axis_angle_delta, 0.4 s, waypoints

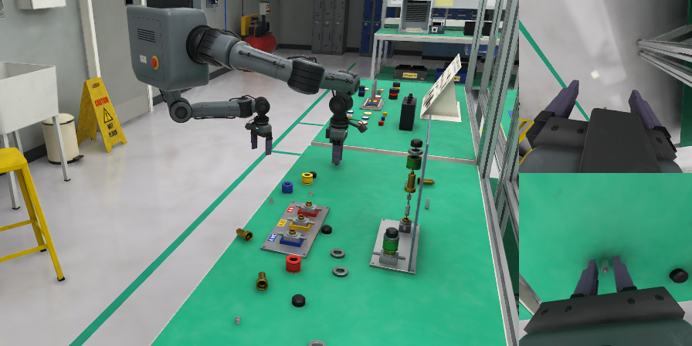R 411 -475 827, 0 0 -100, -85 -53 0, 30. L 461 41 704, 0 0 -100, 0 -100 0, 94. Base. Camera -854 -1607 1468, 57 72 -39, 78 -62 0

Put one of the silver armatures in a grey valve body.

right position: 0.0 0.0 0.1; rotation: -0.83 -0.38 -0.41 0.5; gripper: 0.0
left position: 0.0 0.0 0.0
base: 0.0 0.0 0.0
